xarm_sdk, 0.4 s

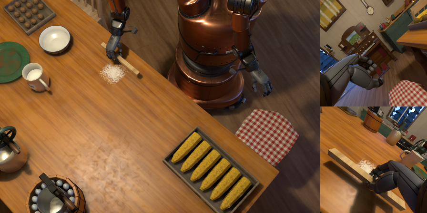R 207 -486 850, 25 20 -95, 72 -69 4, 16, tips 13 25 104, 18 53 105, 4 53 105, -11 53 103. L 438 151 889, 38 14 -91, -66 -65 -37, 34, tips 12 -16 104, 18 -63 105, 3 -62 105, -10 -63 102. Camera 1134 -296 2418, -39 0 -92, 3 100 -1
right.set_servo_cartesian([207.1, -486.2, 849.9, 177.3, -18.4, 46.9])
right.set_gripper_position(164)
right.move_thumb(13.1, 24.5, 104.0)
right.move_index(17.9, 52.6, 105.4)
right.move_middle(3.7, 52.8, 105.4)
right.move_ring(-10.7, 53.1, 102.5)
left.set_servo_cartesian([438.3, 150.8, 889.3, -157.7, -9.0, -48.9])
left.set_gripper_position(357)
left.move_thumb(12.4, -16.1, 104.0)
left.move_index(17.6, -62.8, 104.9)
left.move_middle(3.4, -62.4, 104.8)
left.move_ring(-10.5, -62.9, 102.3)

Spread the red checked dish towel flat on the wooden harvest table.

right.set_servo_cartesian([189.5, -498.8, 832.1, 177.2, -18.9, 55.7])
right.set_gripper_position(1)
right.move_thumb(13.1, 35.1, 101.0)
right.move_index(17.6, 45.6, 103.4)
right.move_middle(3.9, 48.8, 104.1)
right.move_ring(-10.7, 52.1, 102.3)
left.set_servo_cartesian([438.5, 150.7, 889.0, -157.7, -9.0, -48.9])
left.set_gripper_position(360)
left.move_thumb(12.5, -15.8, 104.1)
left.move_index(17.6, -63.0, 104.9)
left.move_middle(3.4, -62.5, 104.9)
left.move_ring(-10.5, -62.7, 102.3)
